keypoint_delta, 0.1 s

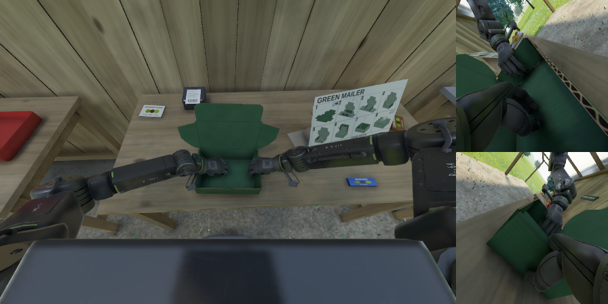R 120 630 284, -16 98 14, -98 -17 4, 12, tips 9 28 102, 18 52 104, 3 52 104, -10 53 102, -23 56 91. L -39 637 290, 7 98 20, -98 10 -14, 16, tips 13 -27 104, 18 -56 106, 4 -55 105, -11 -57 102, -23 -58 91. Base. Head 0 58. Camera 1473, 0 85 53, 100 0 0

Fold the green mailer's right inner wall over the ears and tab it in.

R493500501507500500529507499t506534481i499487495m501491495r500497499l500500500 L501507500506500499497501498t506500501i500500500m500500500r500500500l500500500 B500500500 E499500
